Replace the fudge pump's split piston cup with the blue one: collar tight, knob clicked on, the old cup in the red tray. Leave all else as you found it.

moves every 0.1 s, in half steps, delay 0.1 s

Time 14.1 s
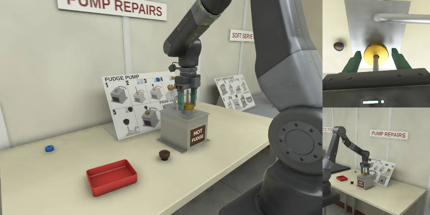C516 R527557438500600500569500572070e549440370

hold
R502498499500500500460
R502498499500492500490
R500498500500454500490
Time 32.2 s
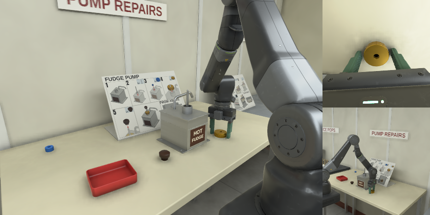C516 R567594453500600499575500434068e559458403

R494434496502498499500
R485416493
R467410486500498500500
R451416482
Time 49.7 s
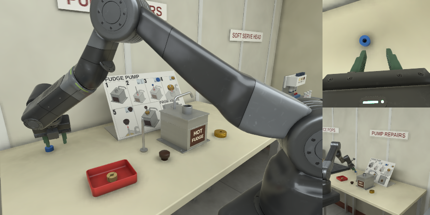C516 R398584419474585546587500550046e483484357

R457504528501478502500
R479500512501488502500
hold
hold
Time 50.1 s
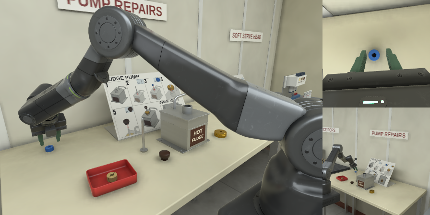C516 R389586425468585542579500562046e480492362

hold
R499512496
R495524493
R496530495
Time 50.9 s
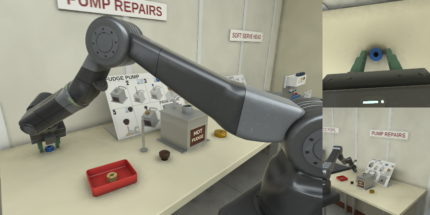C516 R388593424467585542579500562046e478496362

R502496499500500500460
R502498499500500500460
R504498499500500500460
hold
hold
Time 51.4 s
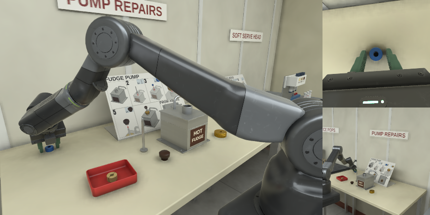C516 R388593424468585542579500562038e478496362

R502498499500500500471
hold
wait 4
R504476501
R511454500501504502500
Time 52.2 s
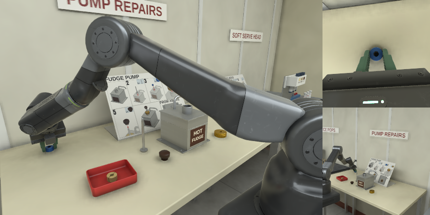C516 R388593424468585542579500562029e478496362

R540438498501516502500
R573436497500528500500
R597442497500534500500
R607454497499540498500
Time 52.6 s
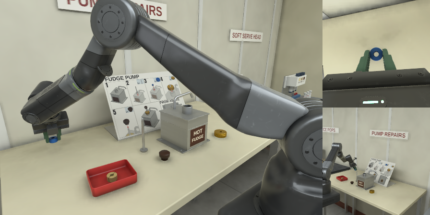C516 R396581424472585545585500553029e483485360

R612460498499542498500
R611460496500542500500
R613460495500542500500
R613460495499542498500
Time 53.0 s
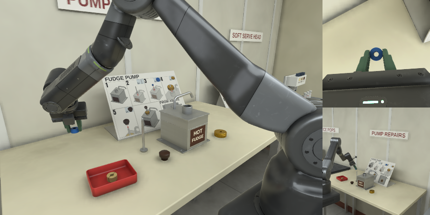C516 R420572423486585551597501525029e494469358

R613462495499544498500
R612462493499544498500
R614460493499542498500
R614460493499542498500
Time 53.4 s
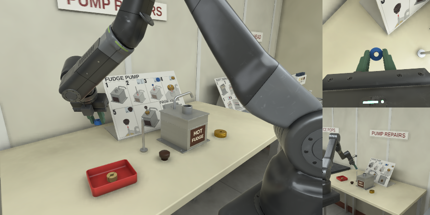C516 R443564423503585553600501494029e505458356

R612460493500542500500
R612462493500544500500
R612468493499544498500
R605478492499540498500
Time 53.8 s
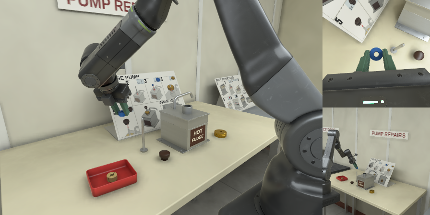C516 R468555422519585549593501463029e517449354

R572504493499528498500
R535526496
R510526498499504498500
R504512499
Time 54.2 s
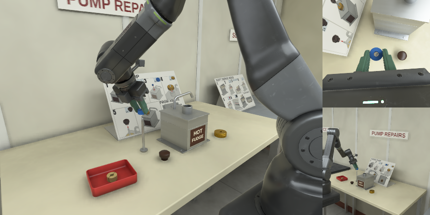C516 R483556421529585544584500445029e522446355

hold
hold
hold
R502504499
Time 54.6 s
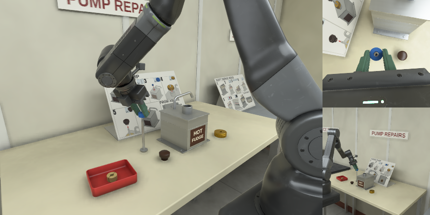C516 R483557420530585544583500444029e521446355

R502508499
R502514499
R502516499
R502518499
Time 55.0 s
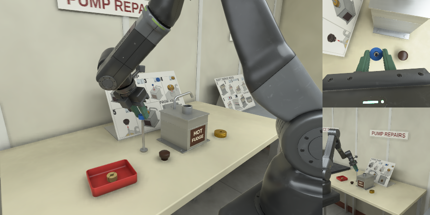C516 R483560421530585544583500444029e520447356

R502514499
R504508499
hold
hold
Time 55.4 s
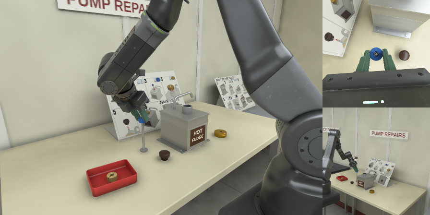C516 R483563421530585544583500444029e518448357

hold
R502514499
R502530499
R502544499
R502552499
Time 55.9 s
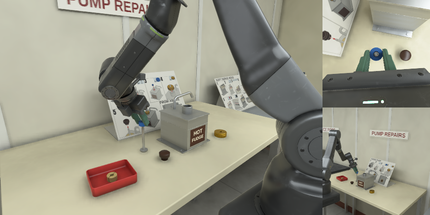C516 R483567420530585544583500444029e517450358

R502558499
R502558499501500502500
R504558499
R504556499
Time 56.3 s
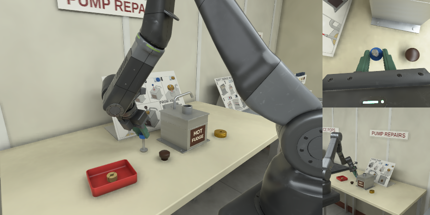C516 R483580421530585544583500444029e510456361

R502546499
R502534499
R504524499
R502516499500500500515
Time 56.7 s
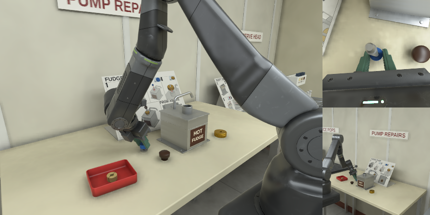C516 R483590421529585544583500444029e504462364

R502508499
hold
hold
hold
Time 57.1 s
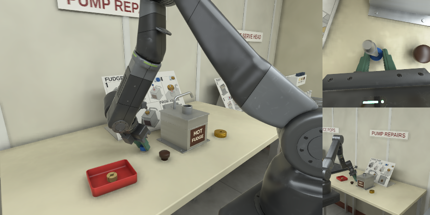C516 R483591421530585544583500444038e502463365

hold
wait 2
R502478499
R502454499
R504436499499500503500
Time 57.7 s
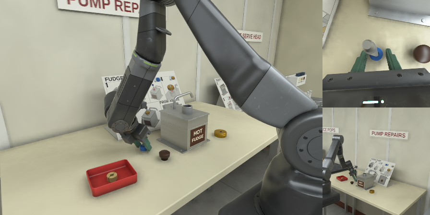C516 R483590421530585544583500444044e503462365

R504432499495500504500
R502442499484500510500
R500460500475500518500
R502474499470500522500
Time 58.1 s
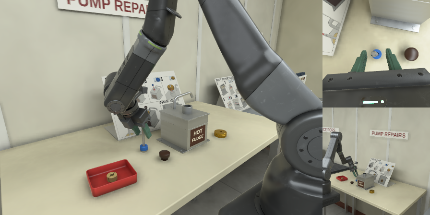C516 R483577420526588539583500444044e513454361

R501480497470500522500
R501482497470500522500
R501482497469500520500
R501484497471500519500
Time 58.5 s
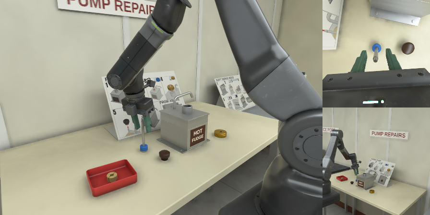C516 R483572420511598518583501444044e522449364

R501484497476500517500
R501490497486500509500
hold
hold
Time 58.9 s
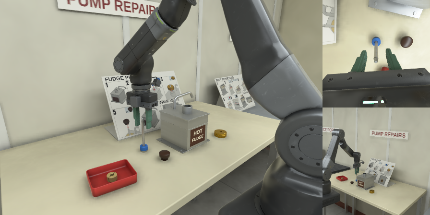C516 R483569420500600501583500444044e526448367

R502498499
hold
hold
R504500501500500500460
R504500501500500500460
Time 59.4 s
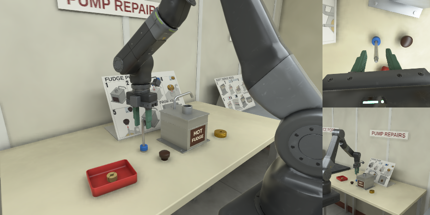C516 R483569420500600500583500444044e526448367

R502498499500500500460
R502498499501500502468
hold
hold
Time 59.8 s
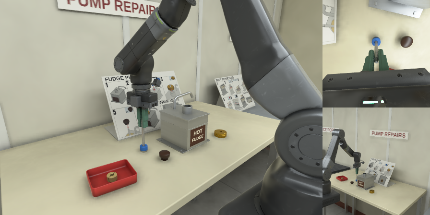C516 R483569420500600500583501444009e526448367

hold
hold
R501480497
R504458499500502500500
R509430501
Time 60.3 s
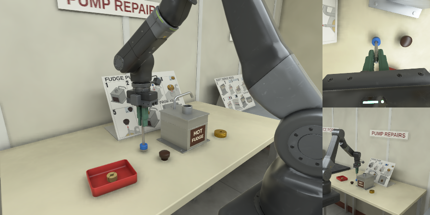C516 R483567420500600500583500444009e527447367

R517408507500504500500
R532402512500504500500
R546410515500504500500
R561422522500506500500
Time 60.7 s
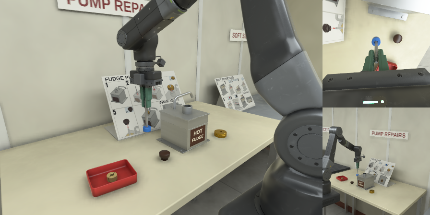C516 R488548422500600500581500442009e536441361

R573434527500506500500
R579442531500504500500
R584446531499504498500
R584448531499506498500
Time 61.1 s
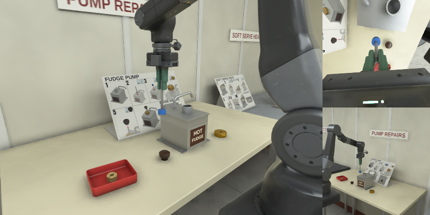C516 R504534429499600500579500439009e548437358

R584450531500506500500
R586458531500506500500
R581470530502506499500
R552498520
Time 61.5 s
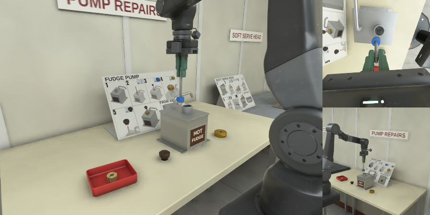C516 R522524436499600500576500435009e556435356

R522522507
R504522501
R502510499500502500500
R501502497
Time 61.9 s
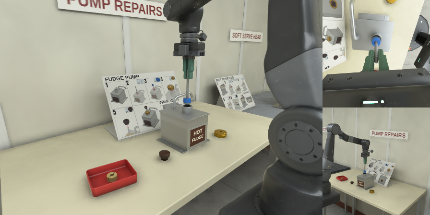C516 R527527438500600500576500435009e557435357

R501500497500500500500
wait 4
R499498496
hold
hold
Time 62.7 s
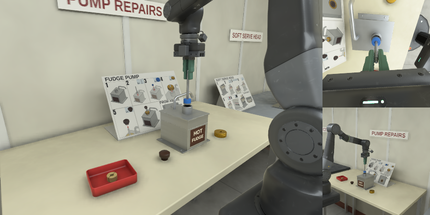C516 R527528438500600500575500434009e557435357

hold
R502506499
R504512501
R504518501
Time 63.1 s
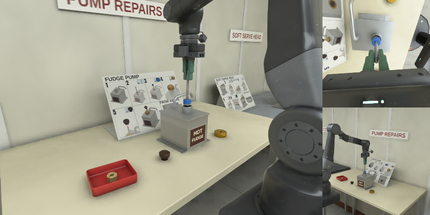C516 R527529438500600500575500434009e557435357

R502524499
R499540498
R499552496
R501554497
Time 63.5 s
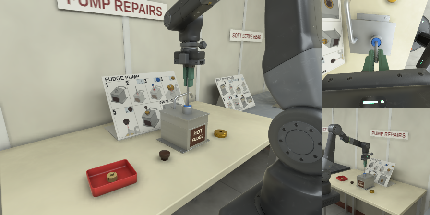C516 R527536438500600500575500434009e556436360

R501550497
R501536497
R501522497
hold
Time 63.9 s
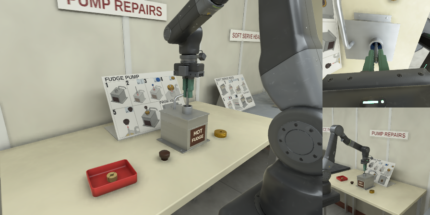C516 R527546438500600500575500434009e553437364

R501500497
hold
hold
R501500497500500500521
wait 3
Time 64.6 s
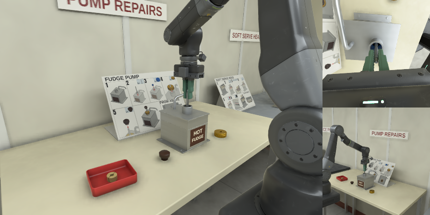C516 R527547438500600500575500434009e553438365

hold
hold
R500494500
R500476500
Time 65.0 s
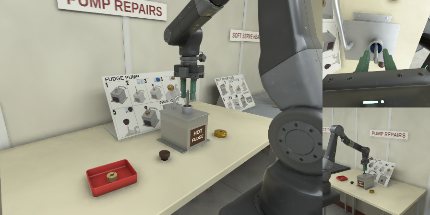C516 R527547438500600500575500434030e553438365

R502456499500500500540
R511438500
R523440504
R540494511
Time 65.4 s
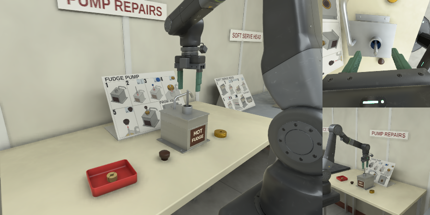C516 R529537439500600500575500434070e555436361

R556556518
R563586522
R563588522
R563586520
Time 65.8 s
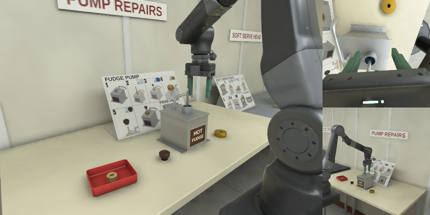C516 R540548443500600500575500434070e556438366

R562586518
R563586520
R564586519
R563586520
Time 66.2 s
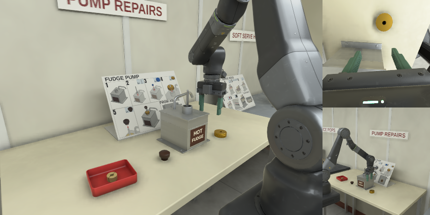C516 R554568448499600500575500434070e557443380

R559582517
R547566513
R533544509
R517520505
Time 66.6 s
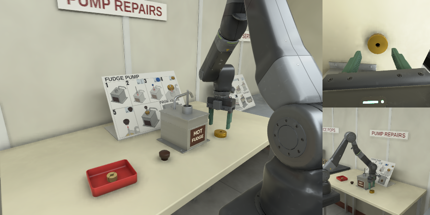C516 R565584452499600500575500434070e560452395

R506504498
hold
R499498498
hold
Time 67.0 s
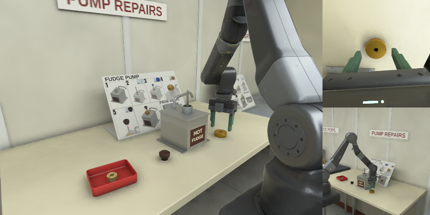C516 R567586453500600500575500434070e561453397

hold
R499514498
R499532498
R499538498
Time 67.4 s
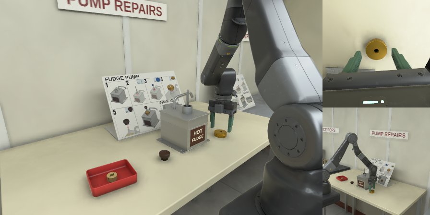C516 R567588453500600500575500434070e560454398

R499532498
R501518497
hold
hold
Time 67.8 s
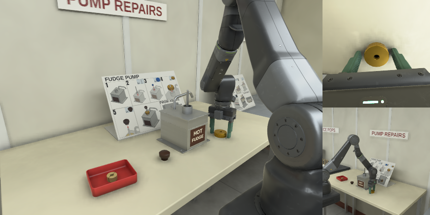C516 R567594453500600500575500434070e560458403

R499498498500500500460
R499498498500500500460
R499498498500500500460
hold
R499498496500500500460
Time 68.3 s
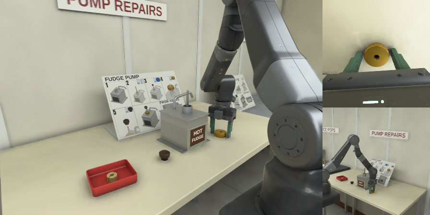C516 R567594453500600500575500434056e560458403

R499498498500500500490
R499498498500500500490
R501498497502500499490
hold
R499498498500500500500
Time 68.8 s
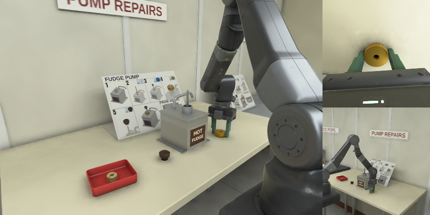C516 R567594453500600500575500434054e560458403

hold
hold
hold
R501480496500498500500
R499456496500494500500
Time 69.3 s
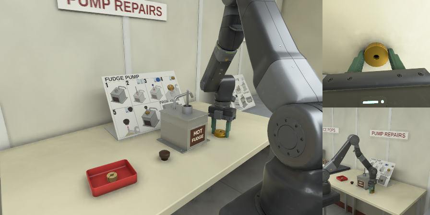C516 R567594453500600500575500434054e560458403

R494426496500484500500
R487402494500476500500
R478394491500472500500
R467398486500470500500
